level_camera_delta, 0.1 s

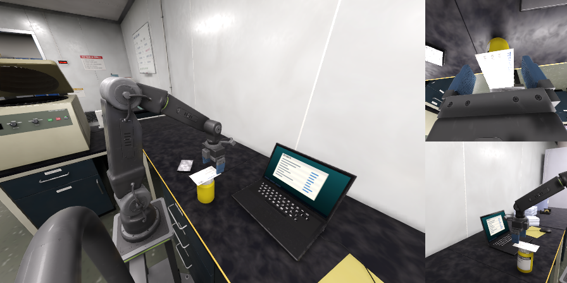R 2 388 538, 0 100 0, 61 0 -79, 90. Camera 567, 0 44 90, 100 0 0

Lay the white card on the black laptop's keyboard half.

R499519502500501500500
